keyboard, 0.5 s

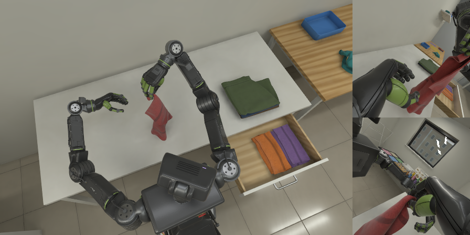R -124 818 500, -27 90 -34, -57 -44 -70, 0, tips 14 50 120, 23 57 126, 3 57 125, -13 51 121, -28 53 109. L -287 947 515, 87 40 -28, -31 0 -95, 34, tips 16 -24 123, 21 -72 125, 4 -73 125, -12 -75 121, -27 -77 110. Base. Camera 2066, -2 90 43, 100 2 0

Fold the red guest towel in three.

L> d47 f2 s8 e2 z6
